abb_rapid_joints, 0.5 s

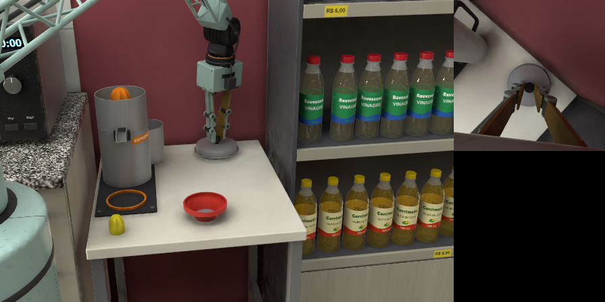R joints 32 68 65 8 45 110, 908 -503 67, 9 5 -99, 55 -84 0, 28. Torso joints 165. Camera -703 -308 703, 91 -13 -40, -14 -99 -1
MoveAbsJ [31.6,68.3,64.7,7.5,44.5,110.1], vmax, fine, tool0;
g_MoveTo 27.7;
Set_torso [164.6];

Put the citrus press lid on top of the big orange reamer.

MoveAbsJ [31.0,63.0,69.9,7.1,44.5,113.8], vmax, fine, tool0;
g_MoveTo 0.0;
